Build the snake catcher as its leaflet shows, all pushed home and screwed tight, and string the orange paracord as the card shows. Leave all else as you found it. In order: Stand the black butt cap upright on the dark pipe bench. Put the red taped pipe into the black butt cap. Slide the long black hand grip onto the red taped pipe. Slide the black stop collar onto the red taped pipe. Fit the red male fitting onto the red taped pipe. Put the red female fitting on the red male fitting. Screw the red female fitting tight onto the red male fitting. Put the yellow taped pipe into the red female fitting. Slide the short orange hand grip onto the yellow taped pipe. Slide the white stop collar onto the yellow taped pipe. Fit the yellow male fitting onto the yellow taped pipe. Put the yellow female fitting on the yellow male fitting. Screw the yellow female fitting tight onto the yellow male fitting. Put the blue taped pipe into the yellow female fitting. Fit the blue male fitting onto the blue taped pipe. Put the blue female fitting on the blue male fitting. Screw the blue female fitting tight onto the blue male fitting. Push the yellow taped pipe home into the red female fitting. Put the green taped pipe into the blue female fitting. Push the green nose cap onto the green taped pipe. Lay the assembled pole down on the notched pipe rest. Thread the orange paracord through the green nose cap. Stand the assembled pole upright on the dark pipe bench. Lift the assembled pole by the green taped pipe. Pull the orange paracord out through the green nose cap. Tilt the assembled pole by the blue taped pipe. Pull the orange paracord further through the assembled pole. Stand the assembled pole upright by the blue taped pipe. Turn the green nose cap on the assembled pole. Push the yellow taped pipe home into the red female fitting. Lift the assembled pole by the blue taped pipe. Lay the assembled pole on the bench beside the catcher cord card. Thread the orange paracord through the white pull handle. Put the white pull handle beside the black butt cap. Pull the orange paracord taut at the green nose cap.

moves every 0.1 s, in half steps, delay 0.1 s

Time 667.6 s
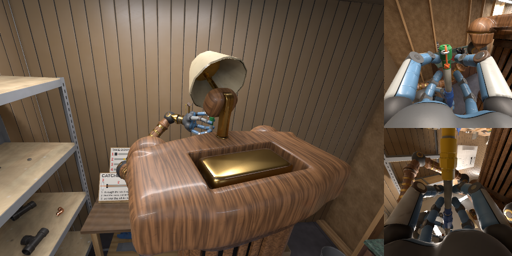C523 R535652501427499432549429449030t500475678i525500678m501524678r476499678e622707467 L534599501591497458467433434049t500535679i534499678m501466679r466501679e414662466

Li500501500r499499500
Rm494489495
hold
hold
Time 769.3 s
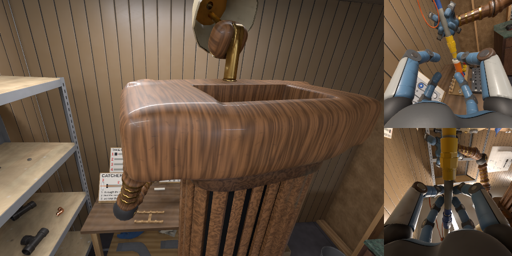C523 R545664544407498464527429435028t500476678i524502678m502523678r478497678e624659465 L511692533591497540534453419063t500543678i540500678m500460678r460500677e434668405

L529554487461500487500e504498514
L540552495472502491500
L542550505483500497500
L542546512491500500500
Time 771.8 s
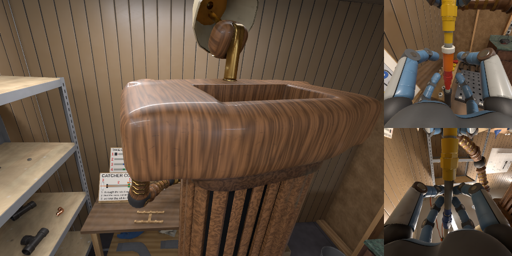C523 R544664544407499463527431433027t500477678i524503677m502523678r478497678e624659466 L535714540592500540529429436068t500544679i543500678m500456678r457500679e444666421

R495498498502500499500 L524496509e507492525
R497498497t500507497i489496495r511504495 L519498509e510494522
L515498504e509494516
L509496500e506496513
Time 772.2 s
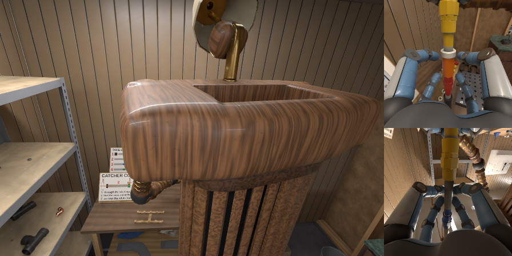C523 R543664544407500463527431432027t500477678i524503678m502523678r478497678e624659466 L540714543592500540529429436068t500544679i543500678m500456678r457500679e446665425

Le504496509
L499498498
hold
L498498496
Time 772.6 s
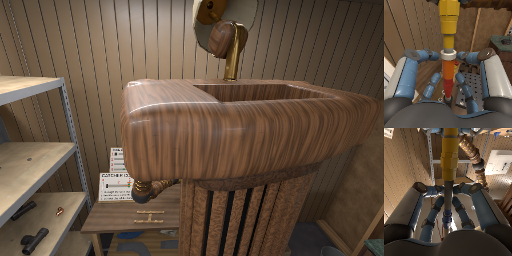C523 R544664544407500463527431432027t500477678i524503678m502523678r478497678e623659466 L541713543591500540529429436068t500544679i543500678m500456678r457500679e447665427

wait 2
L500498496t500496500i496500500m500504500r505500500
L505500496
Lt500495500i496500500
Lt500496500i496500500m500504500r505500500
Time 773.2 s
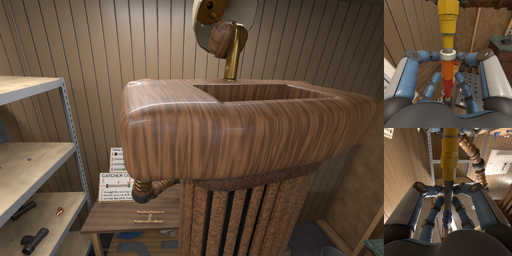C523 R544664544407500463527431432027t500477678i524503678m502523678r478497678e623659466 L542714543591500540529429436060t500540679i540500679m500460678r461500679e448665427

Lt500496500i496500500m500504500r505500500
Lt500496500i496500500m500504500
Lt500496500i496500500m500504500r505500500
Lt500496500i496500500m500504500r505500500
Lt500496500i495500500m500504500r505500500
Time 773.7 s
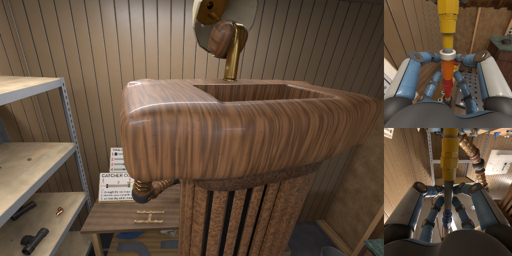C523 R544664544407500463527431432027t500477678i524503678m502523678r478497678e623659466 L542714543591500540529429436051t500535679i536500679m500464678r465500679e448665426

Lt500499500i499500500m499500500r501500500
Lt500497498i495500498m500504498r505500497
Lt500494497i491500496m500509496r510500495
Lt500493497i489500495m500510496r511500495
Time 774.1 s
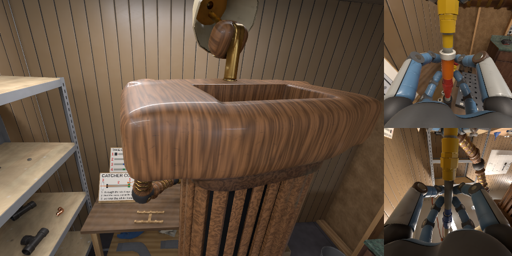C523 R544664544407500463527431432027t500477678i524503678m502523678r478497678e623659466 L542714543591500540529429436049t500533679i534500679m500465679r467500679e448665426

Lr510499496
Li491501497
Li491502497m499508497
Lr508498497
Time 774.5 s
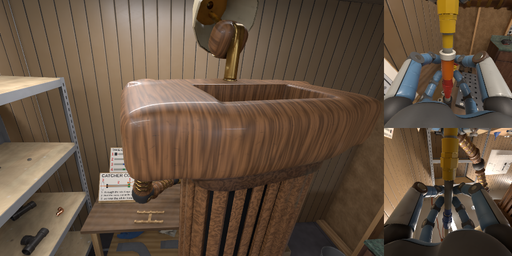C523 R544664544407500463527431432027t500477678i524503678m502523678r478498678e623659466 L542714543591500540529429436045t500532678i533499678m501467678r469501678e448665427

Lm498508497
hold
hold
hold
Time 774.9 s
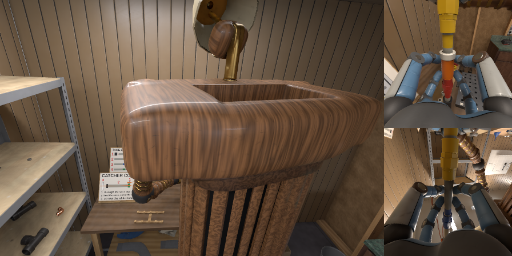C523 R544664544407500463527431432027t500477678i524503678m502523678r478498678e623659466 L542714543591500540529429436045t500532678i533499678m501467678r469501678e448665427

hold
Li492503496
R498498496 L498496496
R498496496 L498494496
R498492496 L498492496
R498488496 L498488496i492504497r509497497
R498486496 L498484495
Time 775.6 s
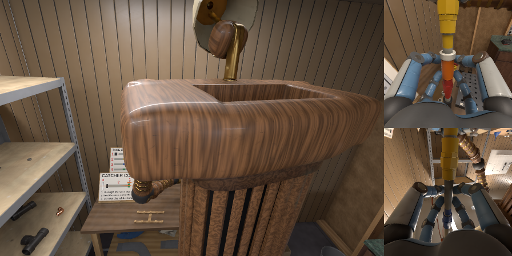C523 R543663544407500463527431432027t500477678i524502678m502523678r478497678e624659466 L542713543591501541529429436045t500532678i532499678m501467678r469501678e447665426

R498484496 L498482495502500499500
R500482496i488497494r510504495 L498480496
R500482496 L498480496
R498484496 L498482496
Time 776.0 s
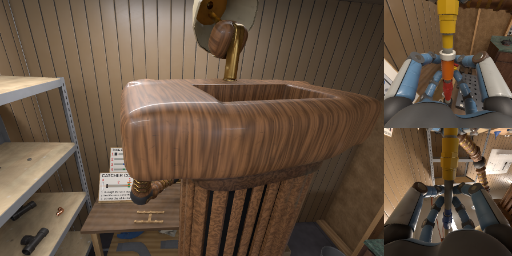C523 R544660544407500463526431432027t500477678i524502678m502523678r478498678e624659466 L542710543591500541529429435045t500532678i533499678m501467678r469500679e446665425

R498486496 L498484496
R498488496 L498486496
R498490495 L498488496
R498492495 L498490496
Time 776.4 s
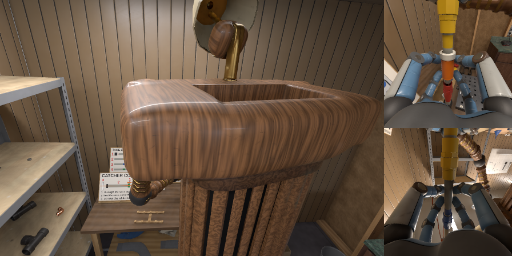C523 R544657544407500463526431432027t500477678i524502678m502523678r478497678e624659466 L542707543591500541529429435045t500532678i533499678m501467678r469500679e445665424

hold
Li492505497m497508497r509497496
hold
hold
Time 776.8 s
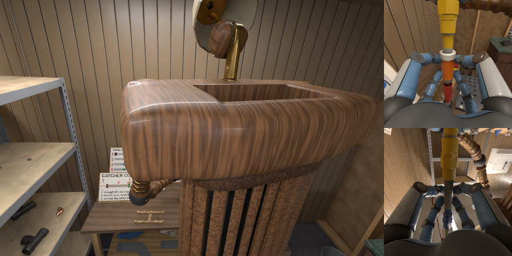C523 R544657544407500463527431432027t500477678i524502678m502523678r478498678e624659466 L542706543591500541529429435045t500532678i533499678m501467678r469500679e445665423

hold
R498502496 L499500494
R500504496e509494509 L499502494
R500504496 L498504496e499496512
R501504497 L498504496e498494514
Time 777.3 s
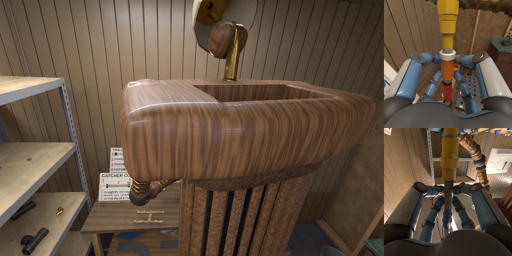C523 R544658544407500463527431432027t500477678i524502678m502523678r478498678e625659466 L542707543591500541529429435045t500532678i533499678m500467678r469500679e445666423

R498504496
hold
Li492506497r509496496
hold
R498498496m496488494
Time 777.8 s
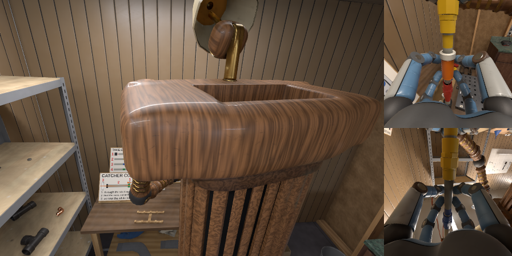C523 R544659544407500463527431432027t500477678i524502678m502523678r478498678e625659466 L542708543591500541529429435045t500532678i533500678m500467678r469500678e445665424

hold
hold
R498500496 L498500496
R498502496
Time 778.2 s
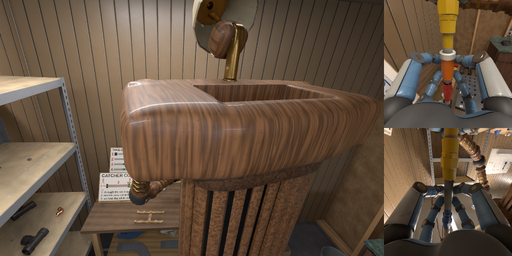C523 R544659544407500463527431432027t500477678i524503678m502523678r478497678e625659466 L542708543591500541529429435045t500532678i533500678m500467678r469500678e445665424

R498502496 L498502496
R498504496 L498502496
R498506496 L498504496
R498506496 L498504496
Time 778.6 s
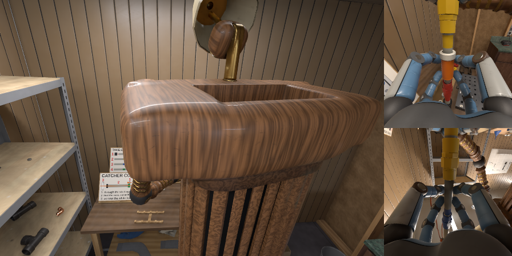C523 R544660544407500463527431432027t500477678i524503678m502523678r478497678e625659466 L542709543591500541529429435045t500532678i533500678m500467678r469500678e445665425

R498508496 L498506496
R498508496 L498508496
R500508496 L498508496
R500508496 L498508496
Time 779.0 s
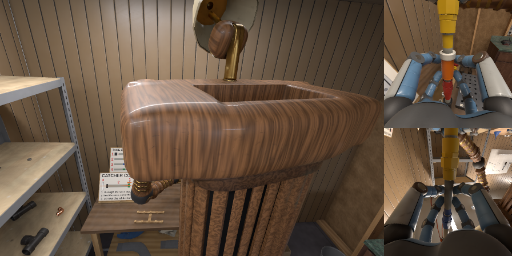C523 R544662544407500463527431432027t500477678i524503678m502523678r478497678e624659466 L542712543591500540529429435045t500532678i533500678m500467678r469500678e447665426

R498506496
hold
hold
Ri487497494m498488495
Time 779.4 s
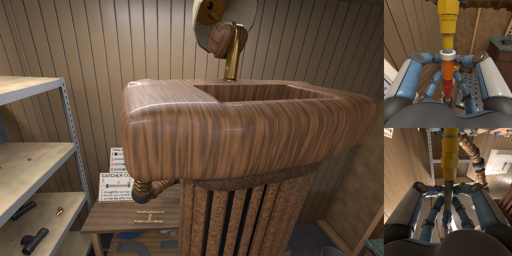C523 R544663544407500463527431432027t500477678i524503678m502523678r478497678e624659466 L542713543591500541529429435045t500532678i533500678m501467678r469500678e447665426

hold
hold
hold
hold
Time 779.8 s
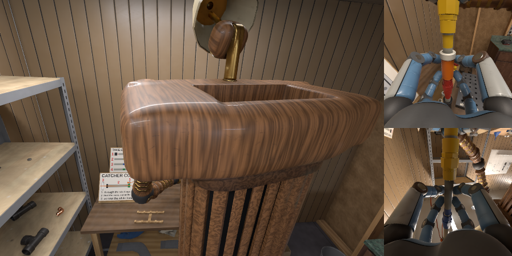C523 R544663544407500463527431432027t500477678i524503678m502523678r478497678e624659466 L542713543591500541529429435045t500532678i533500678m501467678r469500678e447665426

hold
L498496495
hold
hold
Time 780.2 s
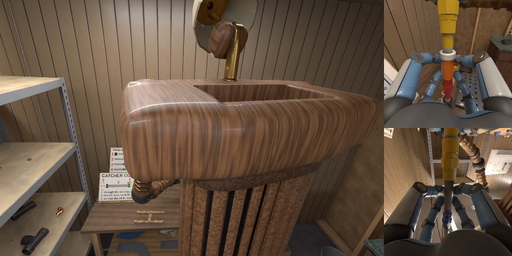C523 R544663544407500463527431432027t500477678i524503678m502523678r478497678e624659466 L542713543591500541529429435045t500532678i533500678m501467678r469500678e447665426

hold
hold
hold
L498496496
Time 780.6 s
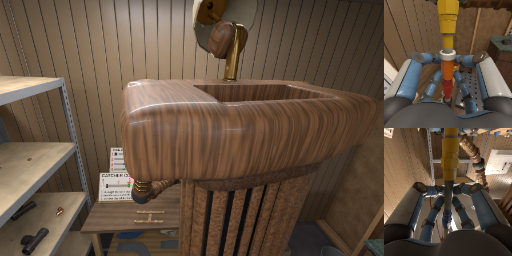C523 R544663544407500463527431432027t500477678i524503678m502523678r478497678e624659466 L542713543591500541529429435045t500532678i533500678m501467678r469500678e447665426

hold
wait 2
R498496496
R498492496 Li491506496m496508497r509495496
R498488496
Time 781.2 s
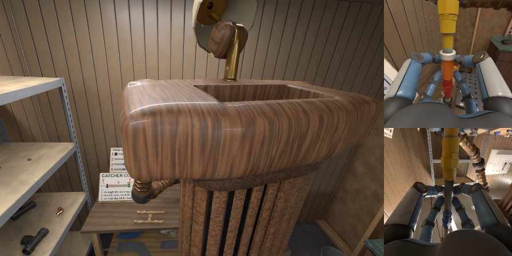C523 R544663544407500463527431432027t500477678i524503678m502523678r478497678e624659466 L542713543591500541529429435045t500532678i533500678m501467678r469500678e447665426

R500484496
R500482496t501507497i488496494m497488494r510505495
R498482496
R498482496
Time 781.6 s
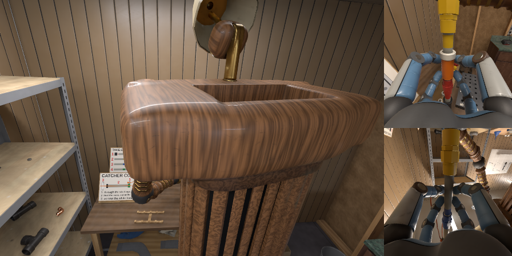C523 R544660544407500463526431432027t500477678i524503678m502523678r478497678e624659466 L542713543591500541529429435045t500532678i533500678m501467678r469500678e447665426

R498484496
R498486496
R498488496
hold
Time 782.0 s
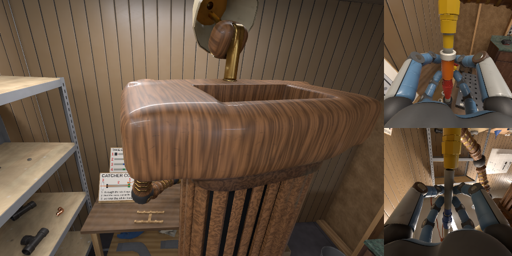C523 R544657544407500463526431432027t500477678i524502678m502523678r478497678e624659466 L542713543591500541529429435046t500532678i533500678m501467678r469500678e447665426

hold
R498498495
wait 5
R498500495
R499502494502500499500
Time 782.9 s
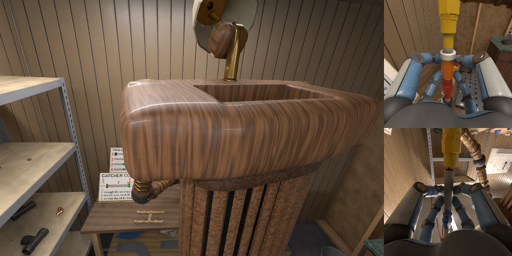C523 R544657544407500463527431432027t500477678i524502678m502523678r478497678e624659466 L542713543591500541529429435046t500532678i533500678m501467678r469500678e447665426

R499504494
R499504492503500501500
hold
R499498494
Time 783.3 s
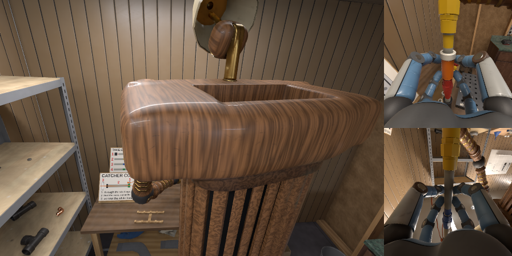C523 R544658543407500463527432431027t500477678i524502678m502523678r478497678e624659465 L542713543591500541529429435046t500532678i533500678m501467678r469500678e447665426

Rt501507496r509506496
R498498496 Lm495508497r508496496
hold
hold
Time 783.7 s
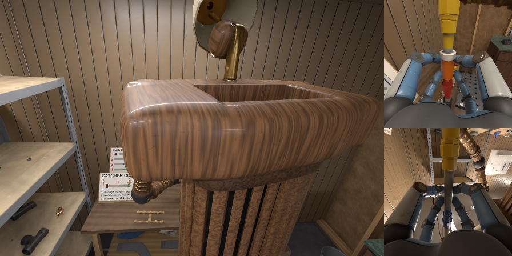C523 R544658543407500463527432431027t500477678i524502678m502523678r478498678e624659465 L542713543591500541529429435046t500532678i533500678m500467678r469500678e447665426

hold
hold
hold
hold
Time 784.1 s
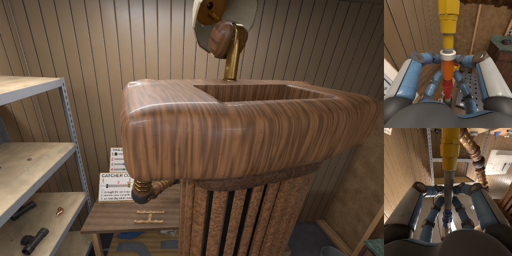C523 R544658543407500463527432431027t500477678i524502678m502523678r478498678e624659465 L542713543591500541529429435046t500532678i533500678m500467678r469500678e447665426

hold
hold
hold
hold
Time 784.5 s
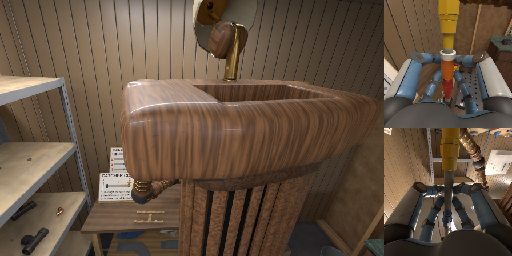C523 R544658543407500463527432431027t500477678i524502678m502523678r478498678e624659465 L542713543591500541529429435046t500532678i533500678m500467678r469500678e447665426

hold
Rt501507497r510505495
hold
hold
hold
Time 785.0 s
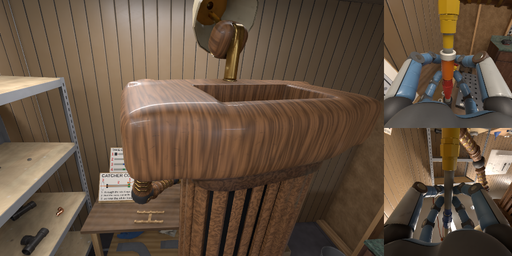C523 R544658543407500463527432431027t500477678i524502678m502523678r478498678e624659465 L542713543591500541529429435046t500532678i533500678m500467678r469500678e447665426

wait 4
R498500496
Re509492509
R498502496
R500504496
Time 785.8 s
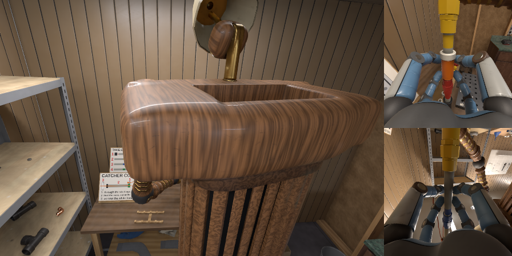C523 R544659543407500463527432431027t500477678i524502678m502523678r478498678e624659465 L542713543591500541529429435046t500532678i533500678m500467678r469500678e447665426

R498506496
R498506496
R498506496
R498508496
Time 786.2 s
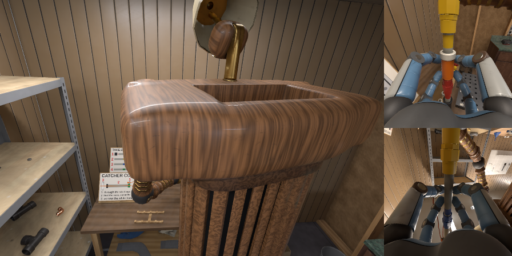C523 R544660543407500463527432431027t500477678i524502678m502523678r478498678e624659465 L542713543591500541529429435046t500532678i533500678m500467678r469500678e447665426

R498508496t501507496m496488494r510504495
R498508496
hold
hold
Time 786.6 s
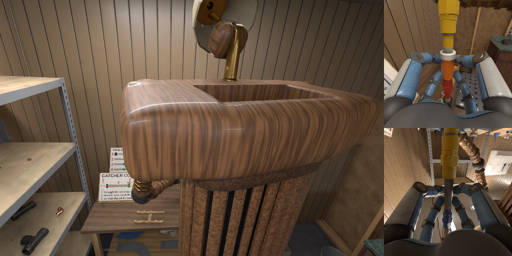C523 R544663543407500463527432431027t500477678i524502678m502523678r478497678e624659465 L542713543591500541529429435046t500532678i533500678m500467678r469500678e447665426

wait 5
Li492504497m496508497r508497497
L498498496t500497499i496503499m497504499r504498499
Lt500501500i500501500m500499500r499500500
Li501500500
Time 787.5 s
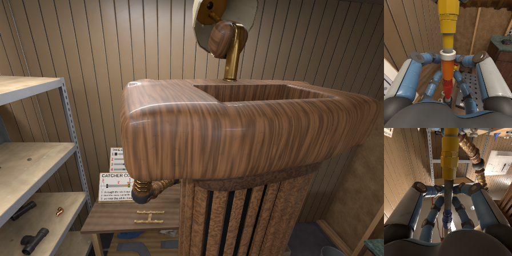C523 R544663543407500463527432431027t500477678i524502678m502523678r478497678e624659465 L542713543591500541529429435046t500532678i533500679m500466678r468500678e447665426

Lt500502500i502500500m500498500r498500500
Lt500502500i502501500m499498500r498499500
Lt500504500i503501500m499497500r496499500
Lt500508500i507501500m499493500r493500500
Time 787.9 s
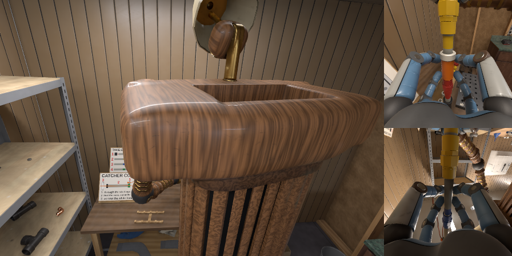C523 R544663543407500463527432431027t500477678i524502678m502523678r478497678e624659465 L542713543591500541529430435052t500535679i535500679m500464678r465500678e447665426

Lt500508500r493500500
Lt500504500m500496500
hold
hold
hold
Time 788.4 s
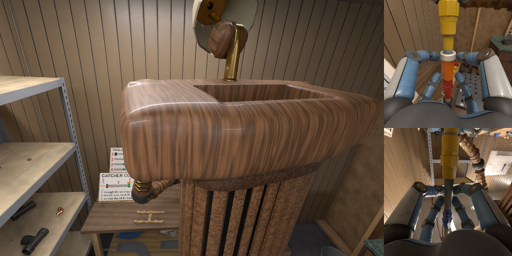C523 R544663543407500463527432431027t500477678i524502678m502523678r478497678e624659465 L542713543591500541529429435064t500542679i542500679m500458678r459500679e447665426

Rt501506497m496488493 L498498495
hold
L487496490
L471494484
L449490474
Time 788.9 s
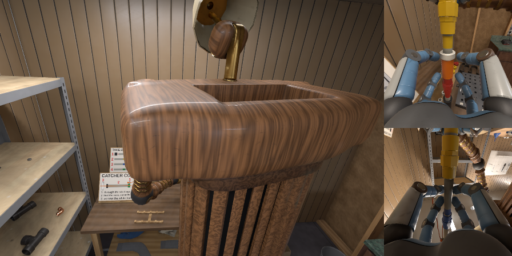C523 R544663544407500463527432431027t500476678i524502678m502523677r478497678e624659465 L540713542591500541529430435064t500542679i542500679m500458678r459500679e447665425

R498498496 L426486463e494520443
L416472459503504501500e511524436
R498498496 L419454460509510505500e503514453
R499500498 L433430468513518510500
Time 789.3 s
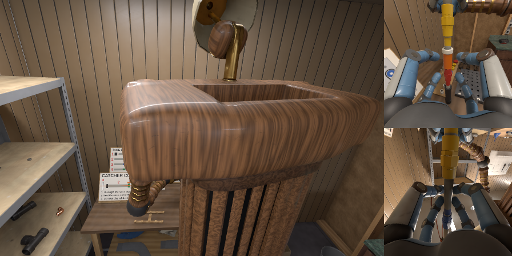C523 R544663543407500463527432431027t500476678i524502678m502523677r478497678e624659465 L525708535592501540529431434064t500542679i542500679m500458678r458500679e446670412

R498500501499500498500 L454408481516524512500
L471396489521528513500
L478392490524530514500e433466547
R498498496t501507497i488496494m496489495r510505495 L481392491522530514500e428460554
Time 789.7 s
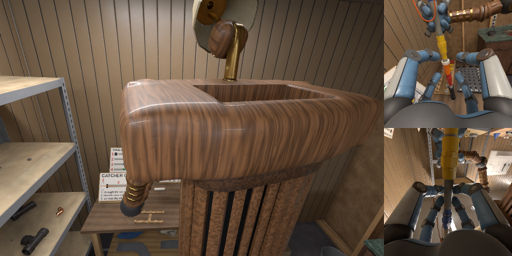C523 R544663544407501463526432432027t500476678i524502678m502523677r478497678e624659466 L516688531597505524523444421064t500542679i542500679m500458678r458500679e439668410

R499498494 L483390490522528514500e432454559
L484388488524528514500e437450561
L482390488524528514500e440444566
L481392491521528513500e443438569
